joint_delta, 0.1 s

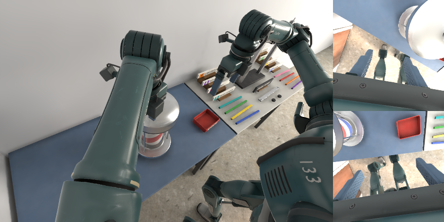R joints 108 49 -80 117 -69 104 -96, 365 -181 393, 1 0 -100, -21 -98 -1, 110. L joints 118 34 -98 93 -67 97 -121, 460 142 406, 0 0 -100, 0 -100 0, 64. Torso joints 411. Base. Camera 295 323 766, 31 -55 -77, -79 -60 11

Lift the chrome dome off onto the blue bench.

R553520483496539512514500 L509453511498520491546492 T499
